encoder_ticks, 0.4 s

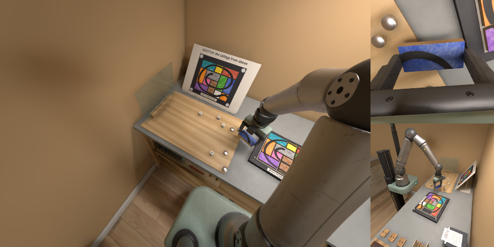R joints -17 23 -4 121 3 36 33, 451 97 83, 0 0 -100, -38 -93 0, 89. Torso joints 509. Base. Camera -6 188 690, 49 30 -82, 53 -85 0
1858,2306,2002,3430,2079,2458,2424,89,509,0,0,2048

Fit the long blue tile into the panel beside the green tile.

1958,2304,1908,3442,2136,2452,2502,77,510,0,0,2048
